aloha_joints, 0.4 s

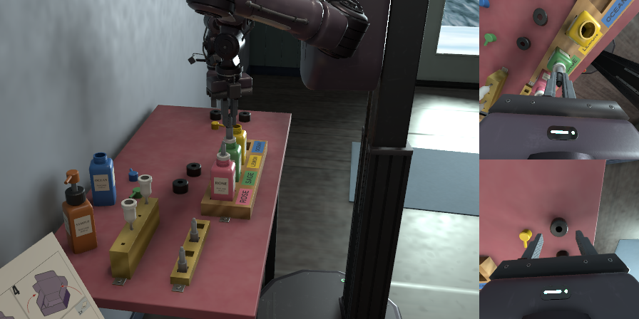R joints 96 76 -124 96 -62 -1 -64, 409 -440 70, 0 0 -100, -10 -99 0, 66. L joints 112 26 -111 130 -69 8 126, 324 68 205, 0 0 -100, -91 -41 0, 11. Torso joints 768. Base. Camera 227 1405 762, 5 -89 -45, -100 -6 1
[1.959, 0.453, -1.940, 2.267, -1.204, 0.146, 2.203, 0.10, 1.683, 1.320, -2.157, 1.683, -1.086, -0.026, -1.120, 0.60, 0.768, 0.000, 0.000, 0.000]

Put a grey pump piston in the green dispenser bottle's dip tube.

[1.905, 0.440, -1.980, 2.248, -1.181, 0.075, 2.188, 0.06, 1.683, 1.319, -2.157, 1.683, -1.087, -0.026, -1.118, 0.60, 0.768, 0.000, 0.000, 0.000]
